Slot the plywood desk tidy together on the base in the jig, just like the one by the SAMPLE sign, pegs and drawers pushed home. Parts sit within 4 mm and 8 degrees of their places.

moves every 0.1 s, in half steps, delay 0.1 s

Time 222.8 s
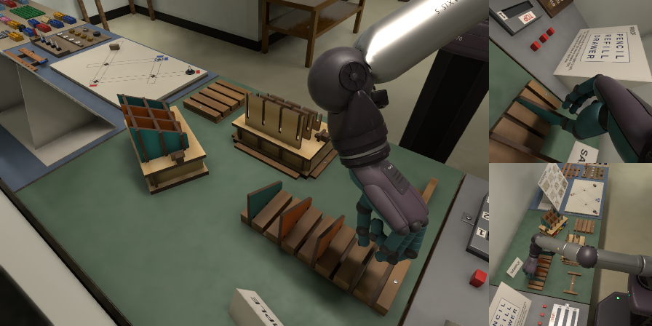C544 R543599309485597482578500437012t515533625i524561625m506560625r490540566l478539560e600515369

R501540502
R501528502
hold
hold
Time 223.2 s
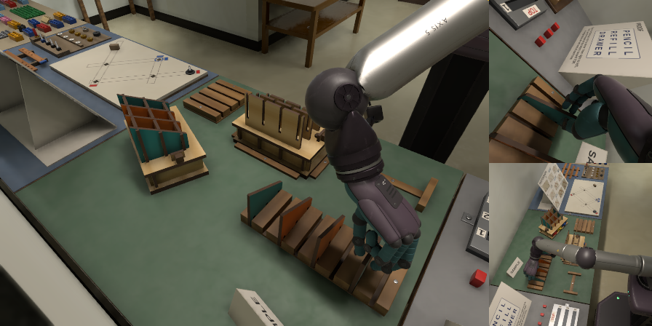C544 R543605309486597482578500437012t515533625i524561625m506560625r490540566l478539560e599519368

R500500504t500505500i500495500m500495500
hold
Rt500505500i500494500m500495500
Rt500505500i500494500m500494500
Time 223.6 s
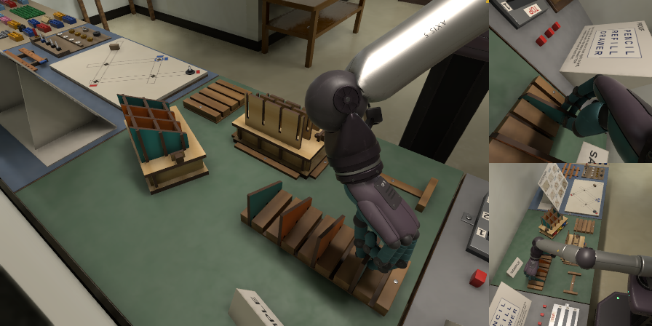C544 R543606309485597482578500437005t515537625i524557626m506556626r490540566l478539560e599519368

Rt500500499m500499500
Rt500509497i499497498m500497498r500500499l501500499
Rt501517494i498495497m499494496r500500497l501500497
Rt502523491i497492496m499491495
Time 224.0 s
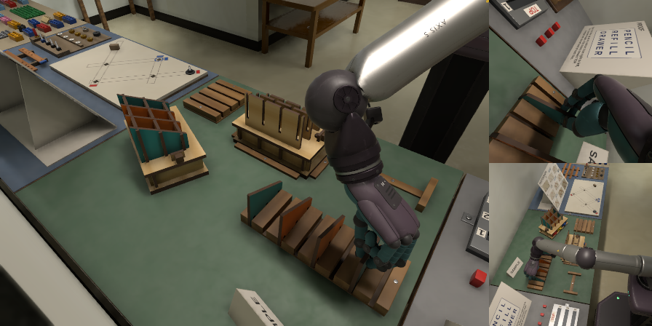C544 R543606310485597482578500437002t515537625i524554626m506554626r490540566l479539559e599519368

Rr500500497
Ri498490496m500490495r500500497l500500498
Rl500500498
Rm499490495r500500497l501501498
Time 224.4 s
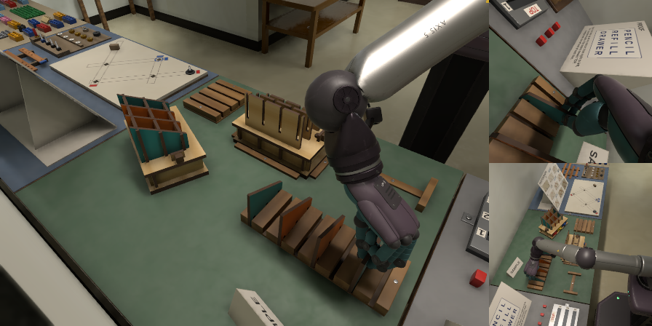C544 R543606310485597482578500437001t515539624i524555625m507554625r490540562l479540556e599519368

Rt502519492r500500497l501501498
hold
Rr500501497l500500498
R501496502
R501480502
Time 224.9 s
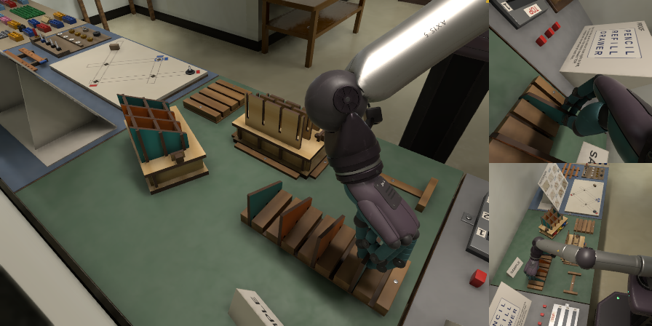C544 R543606309485597482578500437001t515539624i524555625m506554625r490540558l479541553e599519368

R500458504r499501499l500501499
R495428521499500498500
R490408546
R481396580r500502499l500501499
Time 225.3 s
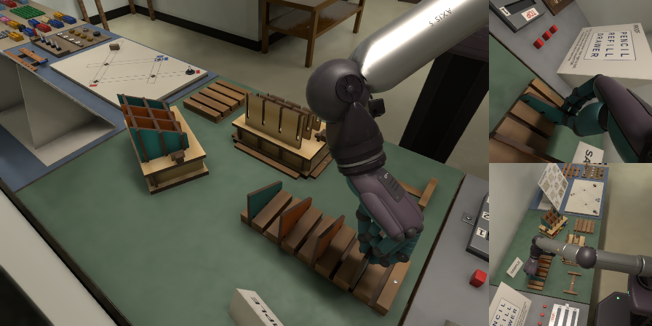C544 R543602310485597482578500437001t515539624i524555625m506554625r490541557l479541552e600516369

R476396612
R471402638499500498500
R469410652
R469420659500500496500
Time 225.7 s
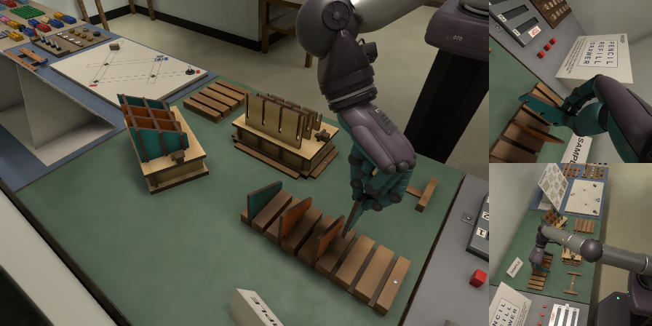C544 R539585325486597481578499437001t515539624i524555625m506554625r490543556l478542551e601503373

R468428662
R466438667500500496500
R464446668e467468549
R466458663498500496500
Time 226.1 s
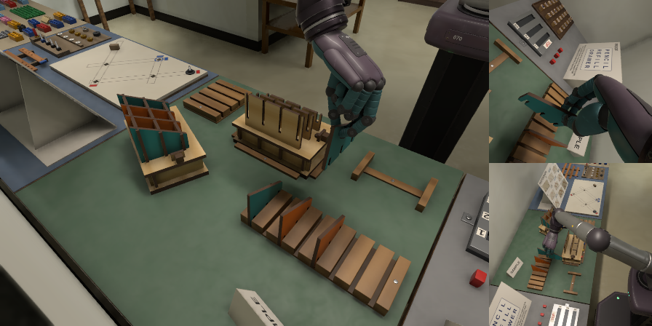C544 R534573350487597481577497437001t515539624i524555625m506554625r490543556l478542551e599492381

R468472650
R477492619
R484506585
R491510548
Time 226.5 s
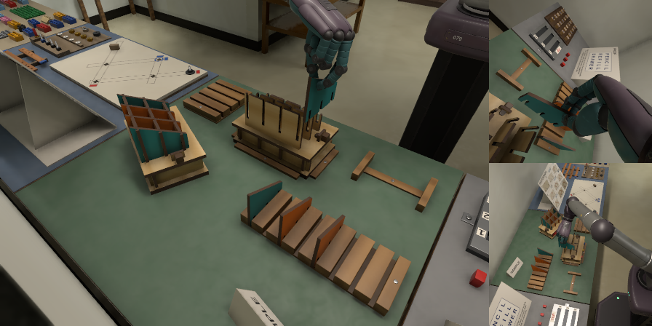C544 R529568374489597479577496437001t515539624i524555625m506554625r490543556l478542551e593489389

R497508524
hold
hold
hold
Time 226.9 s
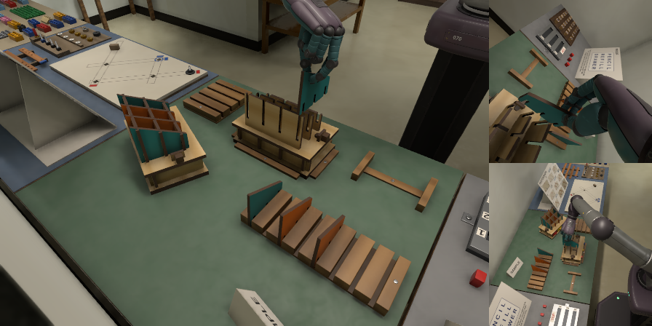C544 R528569379489597480577496437001t515539624i524555625m506554625r490543556l478542551e591490390

hold
R501504502500496500500
R500508500500492500500
R500518500
R501526502t502519493i497489496
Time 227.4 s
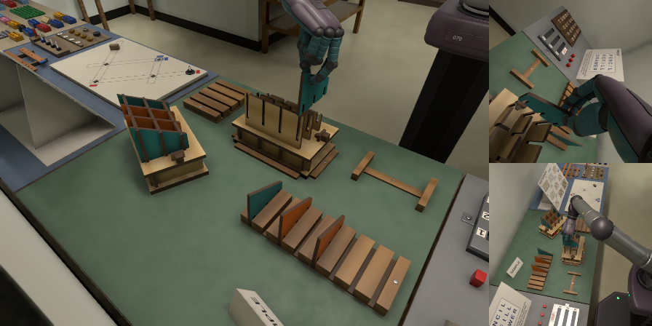C544 R528570379489597480579496439001t515539624i524555625m506554625r490543556l478542551e590490390

R501530502
R501528502
hold
R503510501
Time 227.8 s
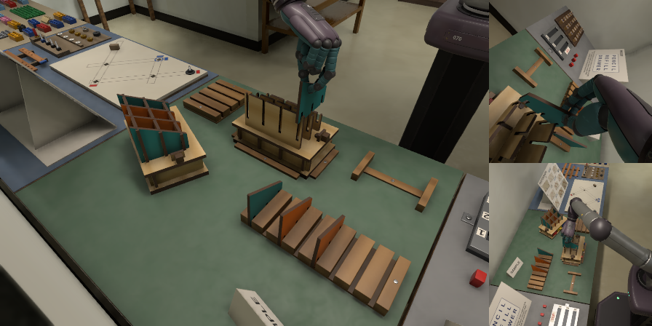C544 R528574379490597479580496440001t515539624i523554626m506554625r490543556l478542551e589493389

hold
hold
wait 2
R501502502502500499500
R503506501504498498500
